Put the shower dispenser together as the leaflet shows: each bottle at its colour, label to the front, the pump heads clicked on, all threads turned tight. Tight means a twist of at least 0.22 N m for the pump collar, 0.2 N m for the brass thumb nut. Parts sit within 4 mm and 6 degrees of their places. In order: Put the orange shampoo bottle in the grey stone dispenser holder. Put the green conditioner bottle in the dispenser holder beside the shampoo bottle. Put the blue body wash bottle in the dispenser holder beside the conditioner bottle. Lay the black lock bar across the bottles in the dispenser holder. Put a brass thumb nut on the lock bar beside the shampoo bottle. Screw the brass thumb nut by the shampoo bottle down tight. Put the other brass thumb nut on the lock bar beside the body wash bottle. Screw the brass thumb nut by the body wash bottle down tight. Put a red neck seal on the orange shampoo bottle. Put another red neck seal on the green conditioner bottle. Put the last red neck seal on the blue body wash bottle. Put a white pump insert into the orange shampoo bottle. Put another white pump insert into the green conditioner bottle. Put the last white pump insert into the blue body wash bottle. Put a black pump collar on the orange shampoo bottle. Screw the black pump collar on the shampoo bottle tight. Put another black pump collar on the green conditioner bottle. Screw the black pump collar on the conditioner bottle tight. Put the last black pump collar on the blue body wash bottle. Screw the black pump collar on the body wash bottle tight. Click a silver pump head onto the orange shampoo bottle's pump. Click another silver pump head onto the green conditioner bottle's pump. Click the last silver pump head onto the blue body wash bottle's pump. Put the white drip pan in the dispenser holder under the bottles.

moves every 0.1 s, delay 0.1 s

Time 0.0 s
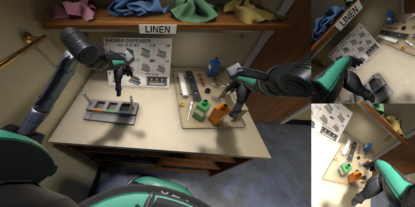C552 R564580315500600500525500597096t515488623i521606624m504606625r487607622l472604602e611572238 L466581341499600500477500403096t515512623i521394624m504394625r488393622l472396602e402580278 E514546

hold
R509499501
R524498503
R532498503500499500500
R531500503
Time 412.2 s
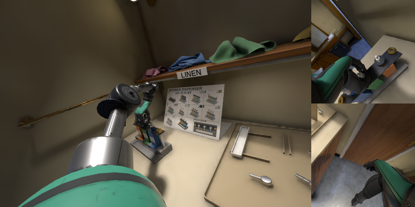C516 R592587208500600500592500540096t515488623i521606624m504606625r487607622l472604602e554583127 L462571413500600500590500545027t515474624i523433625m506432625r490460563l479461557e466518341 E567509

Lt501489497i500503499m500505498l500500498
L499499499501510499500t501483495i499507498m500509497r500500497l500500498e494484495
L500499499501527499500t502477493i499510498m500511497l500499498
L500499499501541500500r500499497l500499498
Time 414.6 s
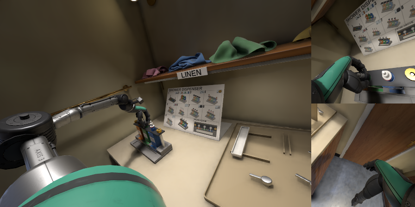C516 R592587208500600500592500540096t515488623i521606624m504606625r487607622l472604602e554583127 L462572413500600500451500413025t515474624i523434625m506433625r490457556l478458551e413519316 E567509

L500495501501515499500t501466486
L501495501501514499500
L501495502501514499500
L501495502500514500500
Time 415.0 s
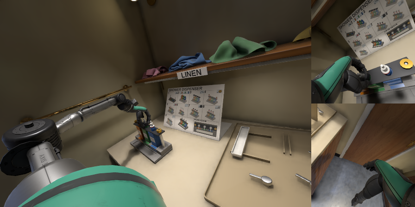C516 R592587208500600500592500540096t515488623i521606624m504606625r487607622l472604602e554583127 L462573413500600501432500427025t515474624i523434625m507433625r490457556l478458551e413525318 E567509

L501494502500515500500
L501494502500515499500
L501494502501515498500
L501494501501514499500
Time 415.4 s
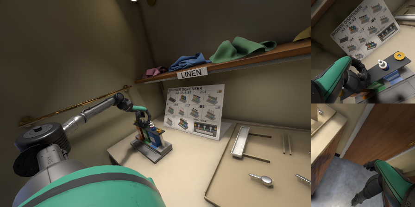C516 R592587208500600500592500540096t515488623i521606624m504606625r487607622l472604602e554583127 L462573413500600500420500441025t515474624i523434625m507433625r490457556l478458551e414529322 E567509

L501494501500514499500
L501494502500514499500
L501494502500515499500
L501494501501515499500
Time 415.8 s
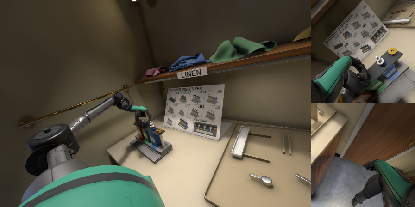C516 R592587208500600500592500540096t515488623i521606624m504606625r487607622l472604602e554583127 L462573413499600500408500461025t516474624i523434625m507433625r490457556l478458551e417532326 E567509

L501494501500515499500
L501494501500514499500
L501494501500514499500
L501494501500514499500t498466486m499515494
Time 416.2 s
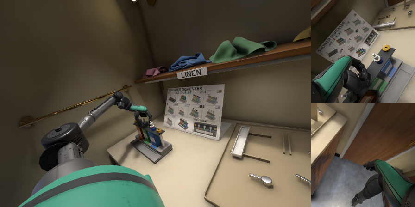C516 R592587208500600500592500540096t515488623i521606624m504606625r487607622l472604602e554583127 L462573413499600501403499477025t518473624i523433625m507433625r490457556l478458551e421535330 E567509

L501494501500512499500
L500499499500499500500
L500499499500495500500
Lt496466486
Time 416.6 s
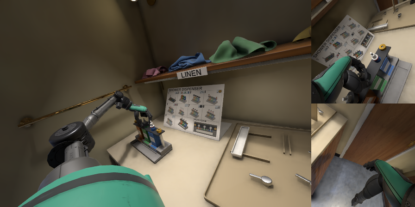C516 R592587208500600500592500540096t515488623i521606624m504606625r487607622l472604602e554583127 L462573413499600501402499482025t516473624i523433625m506433625r490457556l478458551e422535331 E567509

hold
hold
L500498500500505500500
L500499501500510500500
